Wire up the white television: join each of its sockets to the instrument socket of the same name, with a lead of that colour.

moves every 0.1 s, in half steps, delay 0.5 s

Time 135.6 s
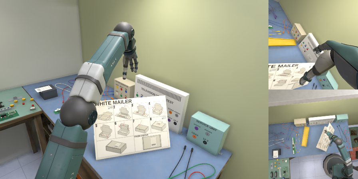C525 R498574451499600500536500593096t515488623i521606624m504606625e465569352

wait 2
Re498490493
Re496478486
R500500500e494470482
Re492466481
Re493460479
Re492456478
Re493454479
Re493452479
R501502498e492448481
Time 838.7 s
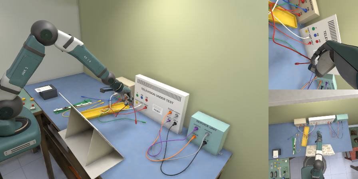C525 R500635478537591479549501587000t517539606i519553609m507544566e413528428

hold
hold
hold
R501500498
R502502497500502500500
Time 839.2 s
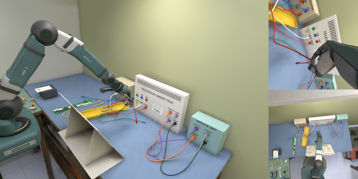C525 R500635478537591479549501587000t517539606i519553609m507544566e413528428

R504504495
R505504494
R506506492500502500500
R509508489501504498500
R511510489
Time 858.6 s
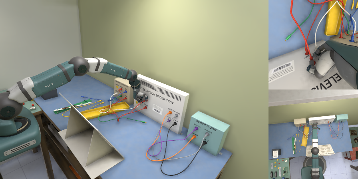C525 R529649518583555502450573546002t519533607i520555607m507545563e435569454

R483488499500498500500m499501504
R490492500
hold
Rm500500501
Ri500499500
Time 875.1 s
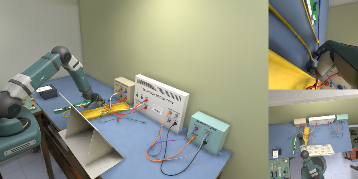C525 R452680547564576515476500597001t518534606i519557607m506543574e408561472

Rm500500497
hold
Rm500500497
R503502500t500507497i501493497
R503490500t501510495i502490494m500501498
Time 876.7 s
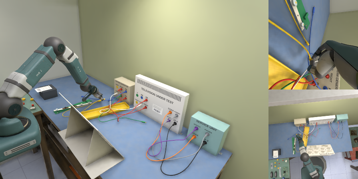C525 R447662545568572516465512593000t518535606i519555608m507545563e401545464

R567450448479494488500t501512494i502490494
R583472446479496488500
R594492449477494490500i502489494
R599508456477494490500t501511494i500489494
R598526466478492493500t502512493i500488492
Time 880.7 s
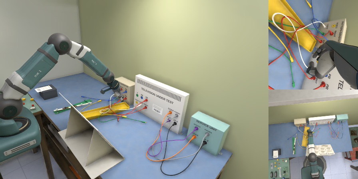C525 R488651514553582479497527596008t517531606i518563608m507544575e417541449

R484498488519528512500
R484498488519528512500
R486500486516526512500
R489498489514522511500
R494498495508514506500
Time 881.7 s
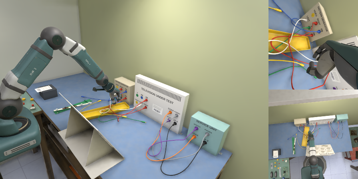C525 R479650507523596488545500590008t517531606i518563608m507544575e413535443

R491526498496484486500t500502500i500497500
R490536497495478481500t501503499i501497499
R487542497495476478500t500500501i500499500m499500500
R487544497495476478500t500501499i500498499
R487544497493476477500t500499501i500501501
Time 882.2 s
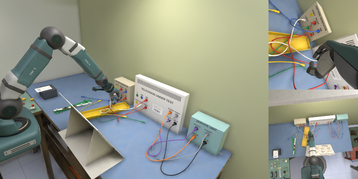C525 R478652507525596488543500590005t517533606i518561608m507544574e413535444

R487540497493478479500i500501501
R488534499494482482500
R493520499496488489500
hold
hold
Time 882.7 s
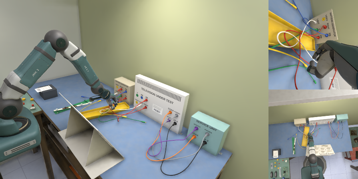C525 R476662506546588491522499598002t518534606i518559607m506543574e416540448

hold
R487508500
R473518499502498501500
R468522498500498503500
R470522499500498503500
R477522500
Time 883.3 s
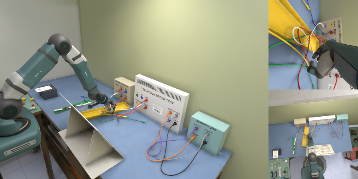C525 R474667506554584493513500599003t518534607i518560608m506544574e417543451

R486522499500498500500
R493520499
R497516500
hold
hold
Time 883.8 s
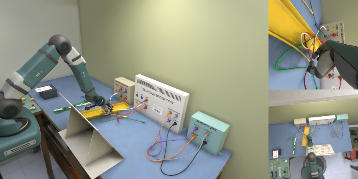C525 R468672506553585494511500599003t518534607i518560608m506544574e416545454

hold
hold
Rt500505500i500495500
hold
Ri501495500
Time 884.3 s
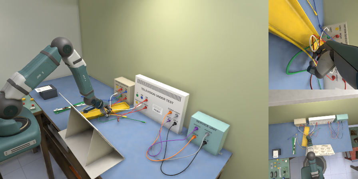C525 R466676506553585495510500599003t518534607i518560608m506544574e417547455

Ri501495500
Ri501495499
Rt500497500i501494499
Rt500497499i501494498
hold
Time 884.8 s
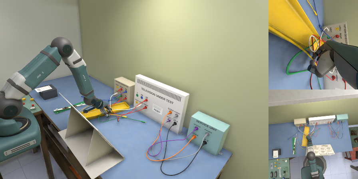C525 R466676506553585495510500599000t518538607i519556608m506543574e417547455

Rt500503498i500498498
Rt500506498i500497498m500500499
Rt500508497i500496497m501500497
Ri501495497
Rt500507497m500500497
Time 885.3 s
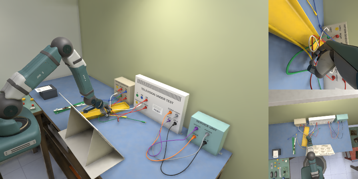C525 R466676506553585495510500599000t518535607i520551608m506543574e417547455

Rm500500497
Rm500500497
Rt500507497m500500497
Rm500500497
Rm500500497
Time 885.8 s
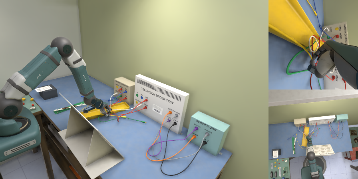C525 R466676506553585495510500599000t518537606i520551608m507544571e417547455

R500498500m500500497
R500492500
R498488499500502503500m500501498
R498484499
R500480500m500501499
R497474500
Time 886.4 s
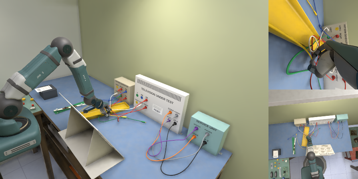C525 R466675506553585495510500599000t518537607i520552608m506544565e417547455

R496466499500502503500
R496458499499502504500
R494450501499502504500
R493442499501504506500
R490434500501504506500
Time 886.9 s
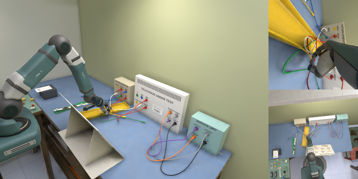C525 R466671506552585494511500599000t518537607i520552608m506545563e415543453

R489430501501502506500
R486426504501502506500
R481424508501502506500
R479422511501502506500
R475420516501500508500
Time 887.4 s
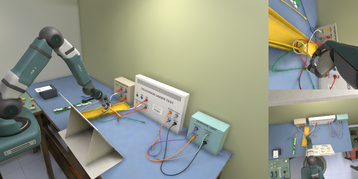C525 R464656506548588493514500599000t518537607i520552608m506545563e408533445

R472420519
R470422522501498506500
R466424524501498506500
R462426529501496506500
R462430531501496506500
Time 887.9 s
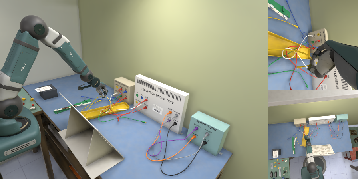C525 R458635508542590494515500599000t518537607i520552608m506545563e397523434

R464436533501496506500
R466444530499494504500
R469450526499494504500
R473456522
R477464520500498503500
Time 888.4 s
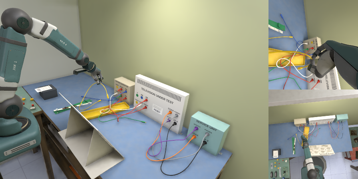C525 R449615515538592496512500599000t518537607i520552608m506545563e387518426

R482472516500498503500
R484478513
R490484510502498501500
R493490505
hold
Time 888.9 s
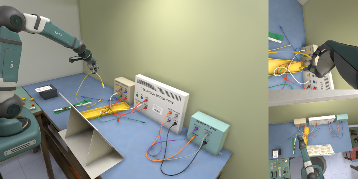C525 R441602522535594497508500600000t518537607i520552609m506545563e384517424

hold
R500500500
hold
hold
Ri500493496
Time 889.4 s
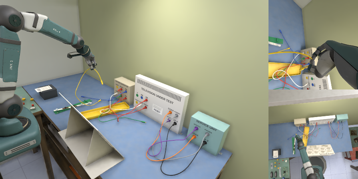C525 R439598524534594498507500600000t518537607i520552609m506545563e383517423

hold
hold
hold
hold
hold
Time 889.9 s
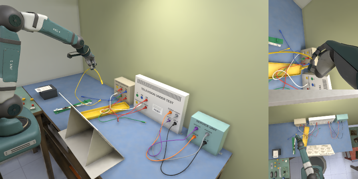C525 R439598524534594498507500600000t518538607i519552609m506545563e383517423

R499504502
R499510504498498499500
R502516507500496497500
R503522510500496497500
R504528508500496497500
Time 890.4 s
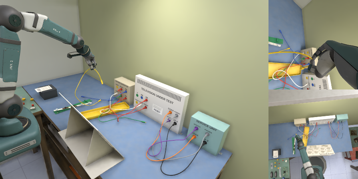C525 R439598524534594498507500600000t518538607i519552609m506545563e383517423

R511534506501496496500
R519538502501498493500
R524542499499498494500
R531548496499500494500
R536552493501500493500
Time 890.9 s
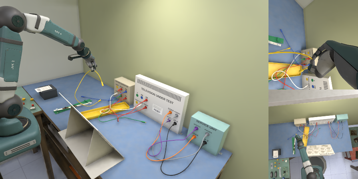C525 R439603526536593498504500600000t518538607i519552609m506545563e385518426

R540554488501500493500
R544554483501502493500
R549552477499504494500
R554548471499508494500
R556544465501508496500
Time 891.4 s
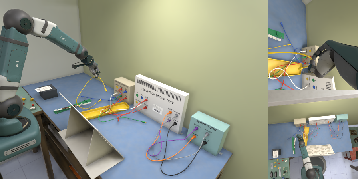C525 R446615526541591499503500600000t518538607i519552609m506545563e389520432

R554544464499508494500
R553544462498508496500
R549542464500510497500
R543538465500510497500
R539534467500508497500
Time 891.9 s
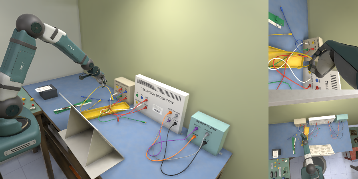C525 R460629519546589496508500600000t518538607i519552609m506545563e397524437

R535532469500506497500
R531528474500506497500
R527524478501506498500
R522520482500504500500
R517516485498504499500
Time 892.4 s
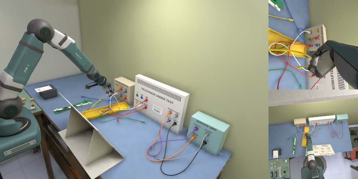C525 R472640510548587492516500599000t518538607i519552609m506545563e405528440

R513512487
R509508492
R507504495500502500500
hold
R501500498
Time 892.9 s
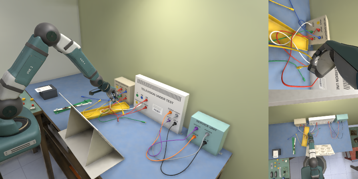C525 R479646504549587490521500598000t518538607i519552609m506545563e410532441

hold
hold
hold
hold
R501500498
